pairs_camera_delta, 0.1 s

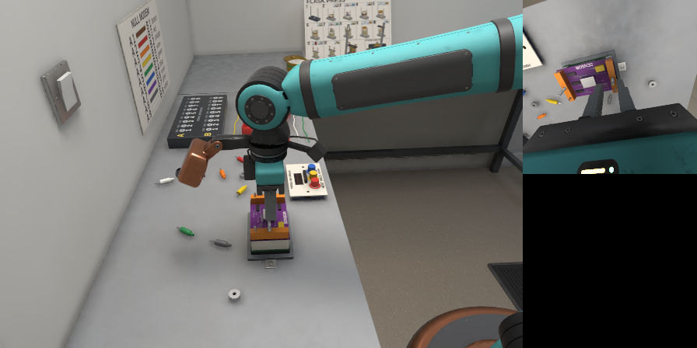R 17 66 713, 4 83 56, 2 56 -83, 25. Base. Camera 1372, -4 -83 -56

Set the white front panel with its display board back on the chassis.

position x=+21 y=-57 z=+18 rotation rx=-0.1 ry=+0.0 rz=+0.0 | base forward=+0 left=+0 turn_left=+0.0
